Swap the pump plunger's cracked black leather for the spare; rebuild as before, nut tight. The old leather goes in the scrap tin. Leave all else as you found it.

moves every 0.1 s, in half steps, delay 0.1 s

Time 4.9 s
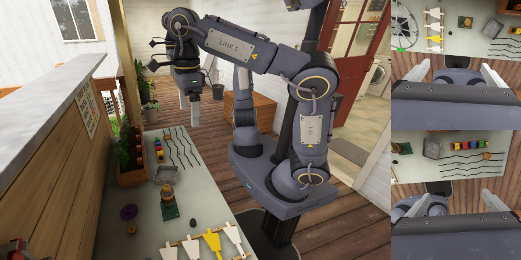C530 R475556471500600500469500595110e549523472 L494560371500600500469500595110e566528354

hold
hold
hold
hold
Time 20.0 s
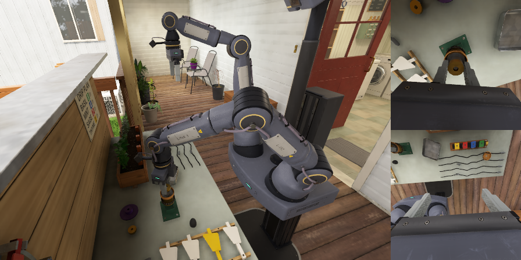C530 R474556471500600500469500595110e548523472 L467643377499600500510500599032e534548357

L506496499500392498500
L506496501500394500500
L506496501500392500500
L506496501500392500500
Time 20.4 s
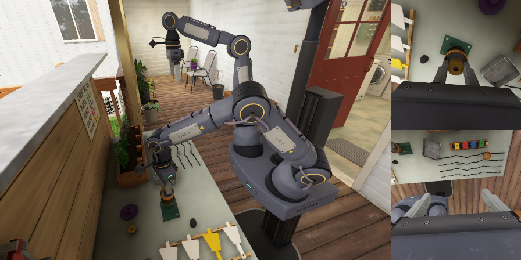C530 R474556471500600500469500595110e548523472 L467643377500600500437500577032e535546363

L506496501500392500500
L506496501500394500500e500500526
L504496501500392500500
L504496501500392500500
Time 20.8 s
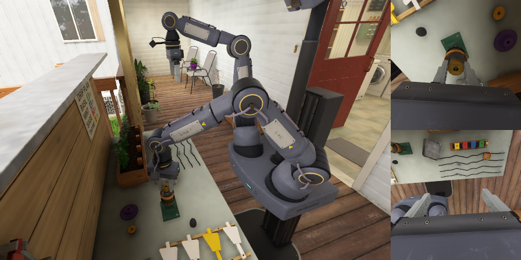C530 R474556471500600500469500595110e548523472 L467643377500600500400500509032e536545370

L504496501500392500500
L504496501500396500500
L504496501500416500500
L502496502500444500500
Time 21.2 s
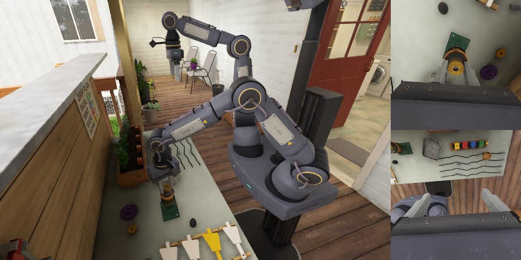C530 R474556471500600500469500595110e548523472 L467643377500600500423500436032e536546377

L502498502500470500500
hold
hold
L502498502500512500510
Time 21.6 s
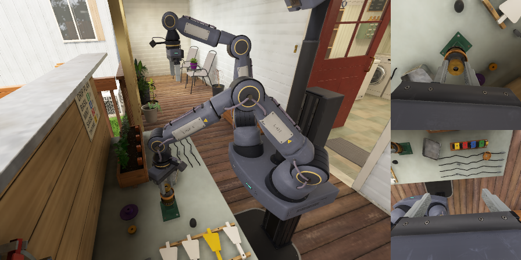C530 R474556471500600500469500595110e548523472 L467643377500600500443500418032e536546380

L502498502502530500500
L502498502502562500500
L502498502500592500500
L504498497500604500500
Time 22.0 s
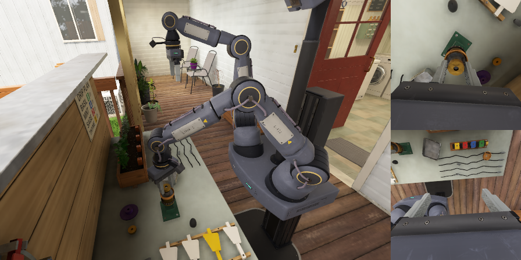C530 R474556471500600500469500595110e548523472 L467642377500600500426500433042e536546378

L504498497500608500500
L502498498500606500500
L502498500500608500500
L502500500500610500500
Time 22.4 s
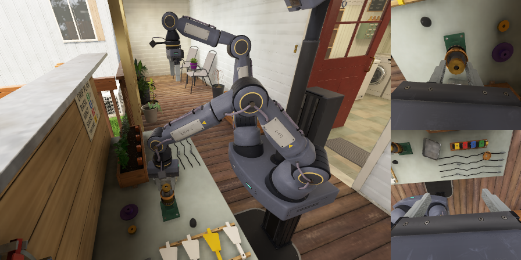C530 R474556471500600500469500595110e548523472 L467642377500600500400500503042e536545371

L504500497500608500500
L504498497500610500500
L502498500500608500500
L502498500500608500500
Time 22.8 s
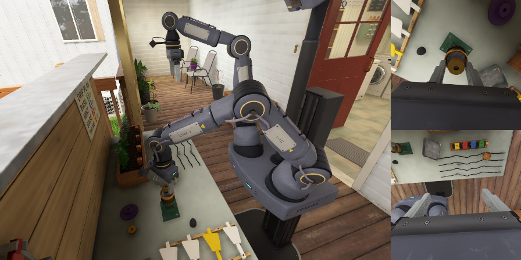C530 R474556471500600500469500595110e548523472 L467642377500600500433500574042e535546363

L502498500500608500500
L502498500500608500500
L502500500500608500500
L504500499500606498500
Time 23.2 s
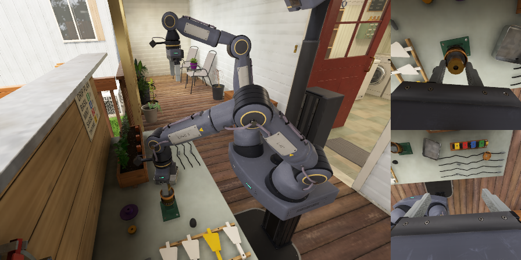C530 R474556471500600500469500595110e548523472 L467642377500600500506500600042e535548357

L504500499500610500500
L502498500500608500500
L502498500500608500500
L502498500500608500500
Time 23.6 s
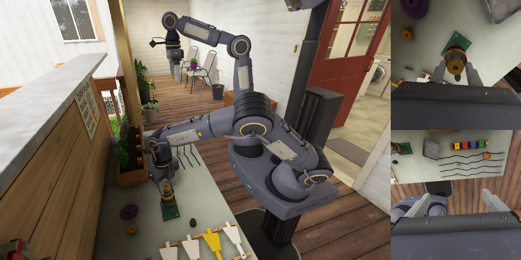C530 R474556471500600500469500595110e548523472 L467642377500600500575500566042e534551351

L502498498500608500500
L502498500500610500500
L502500500500606500500
L502500500500608500500
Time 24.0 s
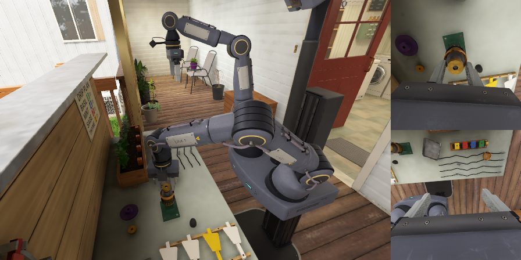C530 R474556471500600500469500595110e548523472 L467642377500600500600500493042e533554346

L504500499500608500500
L502498500500608500500
L502498500500606500483e494524475
L502498500502582500500
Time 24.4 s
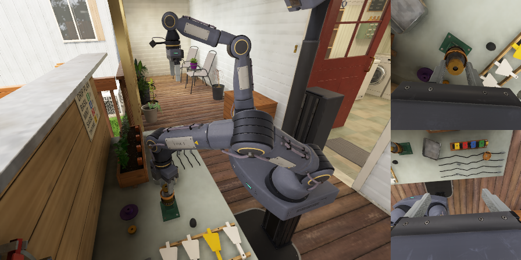C530 R474556471500600500469500595110e548523472 L467642377500600500565499424042e532557341

L504500499502554500500
L502498500500518500500
L502498500500484500500
L502498500500442502500
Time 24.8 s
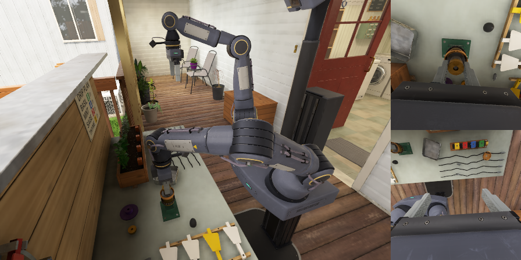C530 R474556471500600500469500595110e548524472 L467642377500600500528500404033e531560338

L502498500498410500500
L504498499500394500490
L504498499500390500500
L504498499500392500500
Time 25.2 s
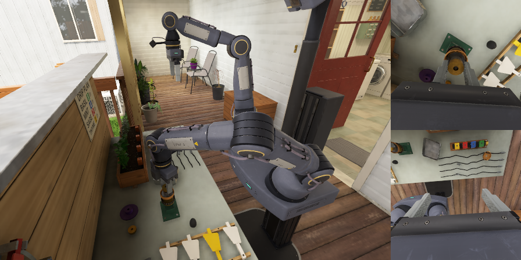C530 R474556471500600500469500595110e548524472 L467642377500600500576500435033e532557341

L504498499500392500500
L504498499500392500500
L504498499500392500500
L504498499500392500500
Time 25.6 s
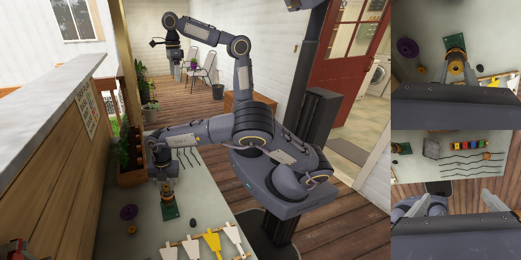C530 R474556471500600500469500595110e548524472 L467642377500600500600500508032e533553346

L504498499500392500500
L504498499500390500500
L506498499500392500500
L506498499500390500500
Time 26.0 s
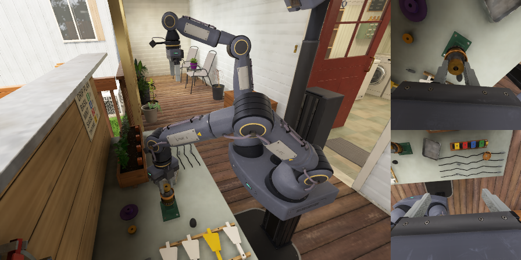C530 R474556471500600500469500595110e548524472 L467642377500600500565500576032e534550352

L506498499500392500500e501492522
L506498499500392500500
L506498499500392500500
L506498499500394500500
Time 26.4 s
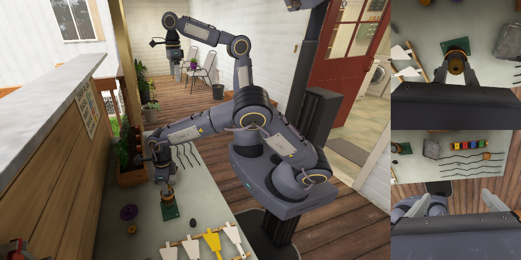C530 R474556471500600500469500595110e548523472 L467642377500600500490500600032e535548358

L506498499500392500500
L506498501500390500500
L506498501500392500500
L504498501502394500500
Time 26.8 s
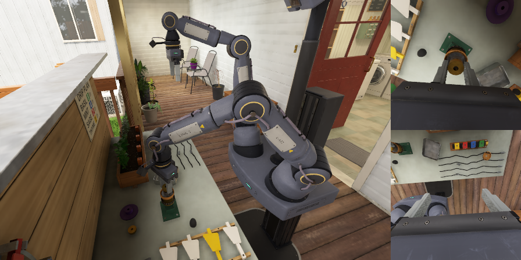C530 R474556471500600500469500595110e548523472 L467642377500600500422500563032e535546364

L504498501500392500500
L504498501500392500500
L504498501500392500500
L504498501500394500500
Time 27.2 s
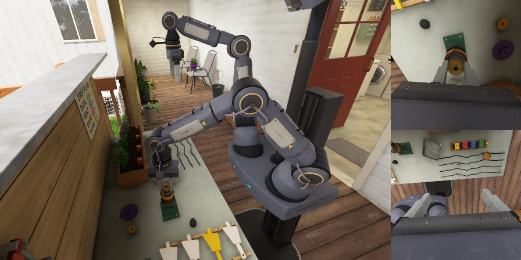C530 R474556471500600500469500595110e548523472 L467642377500600500401500489032e536545372

L504498501500398500500
L504498501500416500500
L504498499500442500500
L504498499500470500500
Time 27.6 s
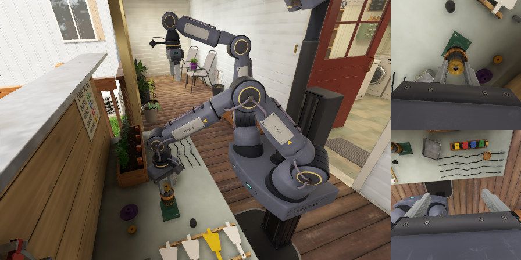C530 R474556471500600500469500595110e548523472 L467642377500600500432500427032e536546379

L504498499500490500500
hold
hold
L504498499500512500510
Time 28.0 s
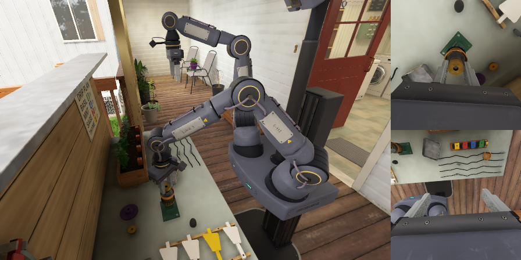C530 R474556471500600500469500595110e548523472 L467642377500600500443500418032e536546380

L504498499500528500500
L504498499500560500500
L502498500500592500500
L502498500500606500500
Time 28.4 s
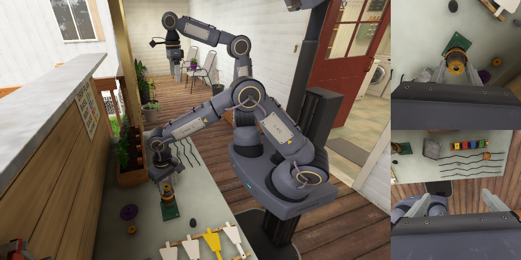C530 R474556471500600500469500595110e548523472 L467642377500600500426500433042e536546378

L502500498500608500500
L502500500500606500500
L502498500500608500500
L502498500502610500500
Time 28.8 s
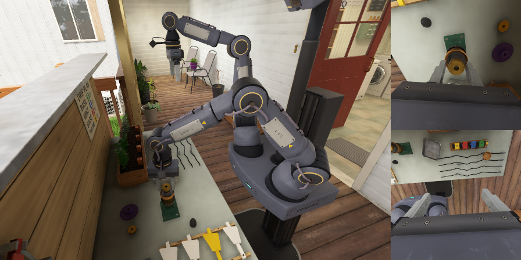C530 R474556471500600500469500595110e548523472 L467642377500600500400500504042e536545371

L504498497502608500500
L502498498500606500500
L502498500500608500500
L502498500500608500500
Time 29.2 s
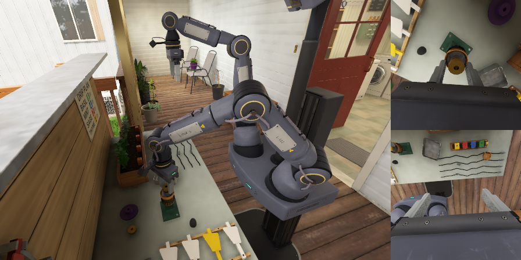C530 R474556471500600500469500595110e548523472 L467642377500600500433500574042e535546363

L502498500500608500500
L504500499500608500500
L504500499500606500500
L502500500500608500500
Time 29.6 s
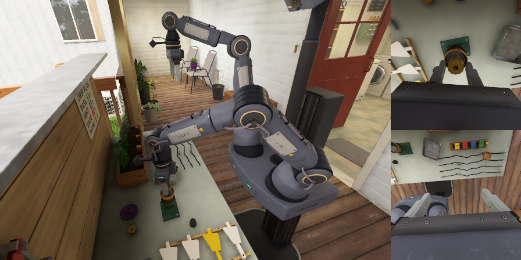C530 R474556471500600500469500595110e548523472 L467642377500600500506500600042e535548357

L502498500500608500500
L502498500500608500500
L502498500500608500500
L502500500500608500500
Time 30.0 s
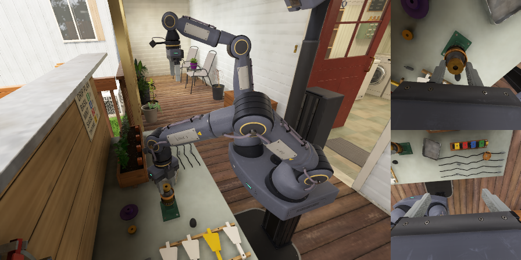C530 R474556471500600500469500595110e548523472 L467642377500600500575500566042e534550351

L502500500500608500500e493520467
L504498499500610500500
L502498498500606500500
L502500500500606500500
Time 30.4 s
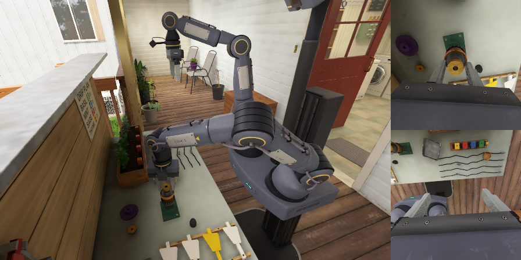C530 R474556471500600500469500595110e548523472 L467642377500600500600500492042e533554345

L502500500500608500500
L502498500500610500500
L504498499500604500483
L502498500500584500500
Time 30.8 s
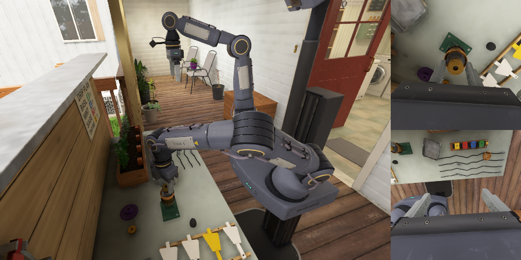C530 R474556471500600500469500595110e548523472 L467642377500600500565500424042e532558340

L502498500500554500500
L502498500500518500500
L502500500500484500500
L502500500500442500500
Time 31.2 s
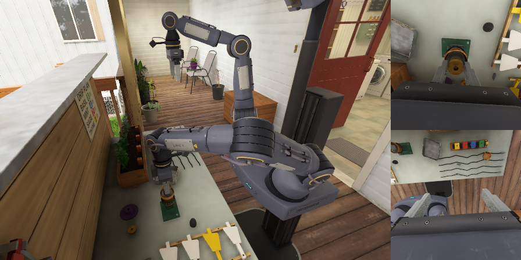C530 R474556471500600500469500595110e548523472 L467642377500600500529500404033e531559338

L502500500500410500500
L502500500500396500500
L502500500500390500490
L504500499500392500500
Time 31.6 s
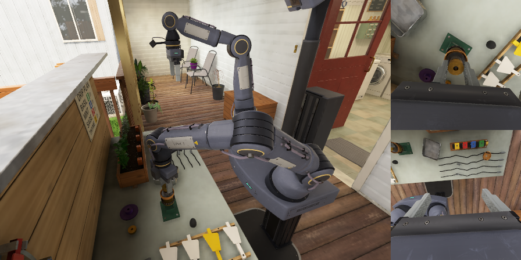C530 R474556471500600500469500595110e548523472 L467642377500600500576500435033e532557342

L504500497500392502500
L504500497500390500500e505488518
L504500497500392500500
L504500497500392500500
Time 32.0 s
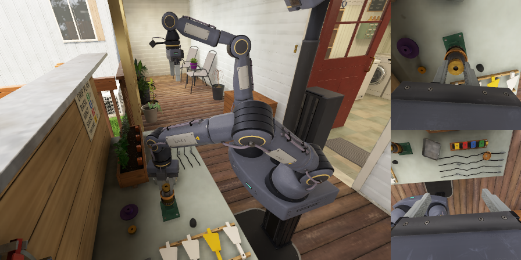C530 R474556471500600500469500595110e548523472 L467642377500600500600500508032e533553346

L504500497500390500500
L506500499500392500500
L506500499500392500500
L506498499500392500500
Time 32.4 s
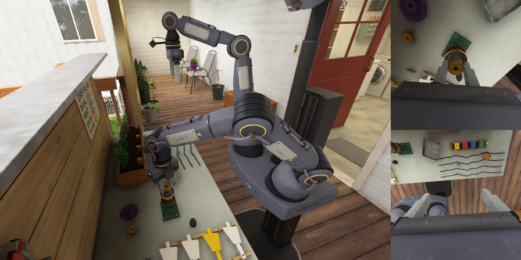C530 R474556471500600500469500595110e548523472 L467642377500600500565500576032e534550351

L506498499500392500500
L506498499500392498500
L506498499500390498500
L506498499500392500500
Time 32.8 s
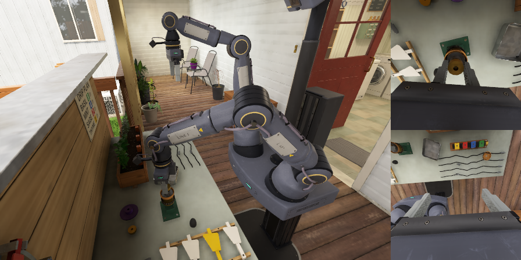C530 R474556471500600500469500595110e548523472 L467642377500600500490500600032e535547358

L506498499500392500500
L506498501500392498500
L506498501500392498500
L506498501500392500500
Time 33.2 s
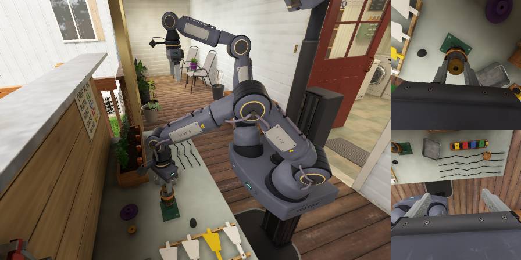C530 R474556471500600500469500595110e548523472 L467642377500600500423500564032e536546365

L504498501500392500500
L504498501500392500500
L504498501500390500500
L504498501500392500500
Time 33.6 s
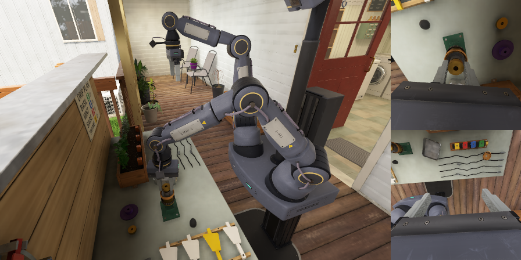C530 R474556471500600500469500595110e548523472 L467642377500600500401500490032e536545372

L504498501500398500500e500504526
L504498501500418500500
L504498501500444500500
L502500502500470500500
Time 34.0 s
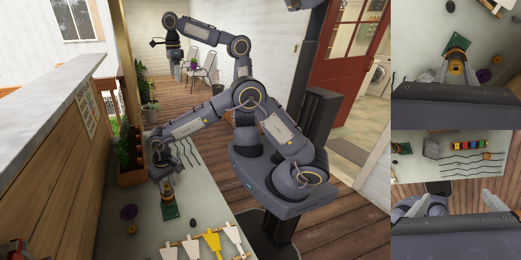C530 R474556471500600500469500595110e548524472 L467642377500600500432500426032e537545378

hold
hold
hold
L502500500502512500510
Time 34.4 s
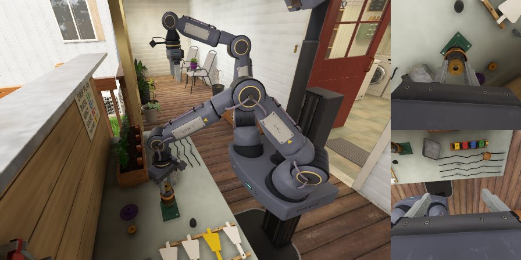C530 R474556471500600500469500595110e548524472 L467642377500600500443500418032e537546380

L502500500502528500500
L502500500500562500500
L502500502500592500500
L504500501500608500500
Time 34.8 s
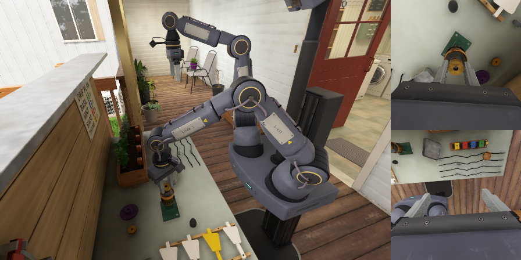C530 R474556471500600500469500595110e548524472 L467642377500600500427500432032e536546377

L504498497502608500500
L502496498502606500500
L502498498500608500500
L502498500500610500500
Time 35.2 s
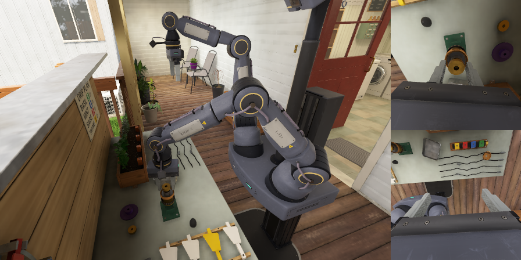C530 R474556471500600500469500595110e548524472 L467642377500600500400500504042e536545370

L502498500500606500500
L502498500500606500500
L504500499500608500500
L504500499500608500500
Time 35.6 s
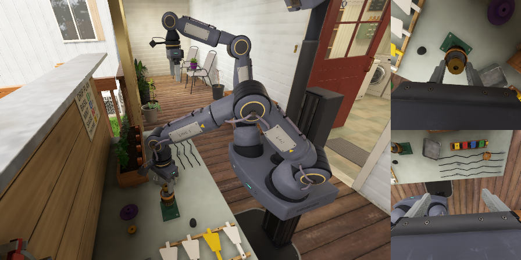C530 R474556471500600500469500595110e548524472 L467642377500600500433500574042e535546363

L502498500500610500500
L502498500500606500500
L502500498500606500500
L502500500500606500500
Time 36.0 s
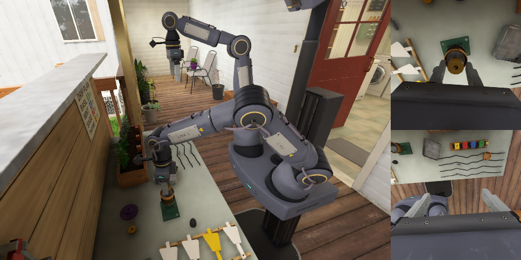C530 R474556471500600500469500595110e548524472 L467642377500600500506500600042e535548356

L502498500500606500500
L502498500500606500500
L504498499500606500500
L502500500500608500500
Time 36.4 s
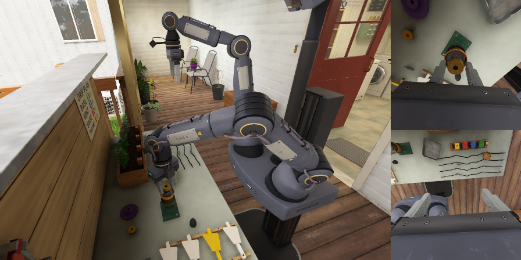C530 R474556471500600500469500595110e548524472 L467642377500600500575500566042e534551351

L502500500500610500500
L502498500500606500500
L502498500500606500500
L504498499500610500500
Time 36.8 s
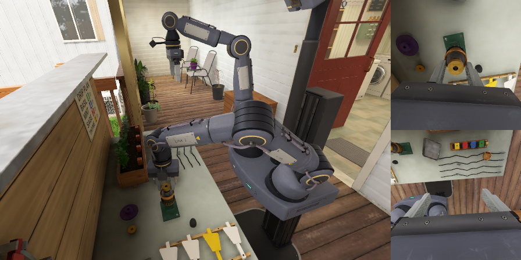C530 R474556471500600500469500595110e548524472 L467642377500600500600500503042e533554345

L502500500500608500500
L502500500500606500500
L502498498500604500483e492524475
L502498500500584500500
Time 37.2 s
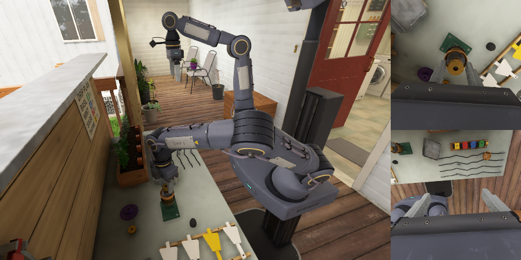C530 R474556471500600500469500595110e548524472 L467642377500600500566500424042e532557341

L504500499500556500500
L502498500500518500500
L502498500500484500500
L502498500500442500500
